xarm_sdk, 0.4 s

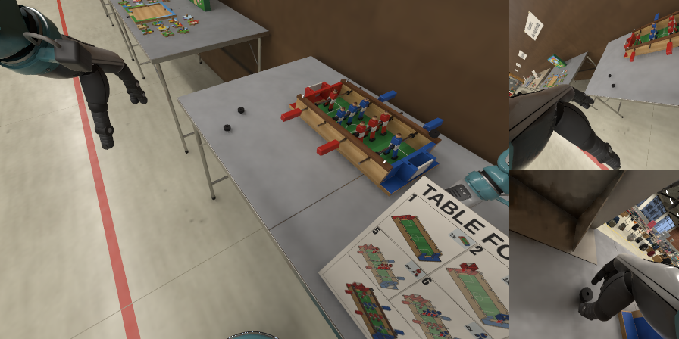R 450 -384 29, 0 0 -100, -13 99 0, 27, tips 15 18 124, 15 76 125, 6 43 74. L 448 244 319, -3 0 -100, -100 0 3, 96, tips 15 12 123, 21 -106 124, 4 -106 125. Base. Camera 161 6 555, 63 5 -77, 8 -100 0
right.set_servo_cartesian([449.9, -384.1, 29.0, 179.9, 0.1, -172.4])
right.set_gripper_position(237)
right.move_thumb(14.7, 17.9, 124.1)
right.move_index(15.3, 76.3, 125.4)
right.move_middle(6.4, 43.2, 74.0)
left.set_servo_cartesian([447.6, 244.4, 318.7, 178.5, 0.0, -90.0])
left.set_gripper_position(850)
left.move_thumb(15.2, 12.0, 123.1)
left.move_index(21.2, -105.7, 124.2)
left.move_middle(4.1, -106.2, 125.3)
base.move(0.0, 0.0, 0.0)

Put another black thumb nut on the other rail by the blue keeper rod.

right.set_servo_cartesian([450.1, -383.9, 14.8, 179.9, 0.2, -172.4])
right.set_gripper_position(238)
right.move_thumb(14.8, 17.7, 124.1)
right.move_index(15.3, 75.8, 125.4)
right.move_middle(6.4, 43.2, 74.1)
left.set_servo_cartesian([447.6, 244.5, 318.7, 178.5, 0.0, -90.0])
base.move(0.1, 0.0, 0.0)
